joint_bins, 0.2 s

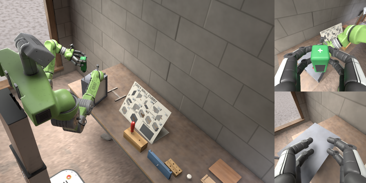R joints -41 29 36 32 30 -55 85, 613 321 1067, 45 63 -63, 82 -58 1, 37, tips 18 -27 147, 18 26 147, -18 27 147, -18 -27 147. L joints 49 -11 75 62 116 -133 80, 513 357 1237, 67 -57 -47, -66 -75 -3, 35, tips 19 25 146, 18 -26 146, -18 -25 145, -18 26 146. Torso joints 826. Base. Camera -240 -983 2340, 53 52 -67, 75 -65 8

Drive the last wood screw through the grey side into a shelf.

128 128 128 128 128 128 128 76 128 128 128 128 128 128 128 128 128 128 128 128 128 128 128 128 127 129 127 40 128 128 128 128 128 128 128 128 128 128 128 128 128 128 128 128
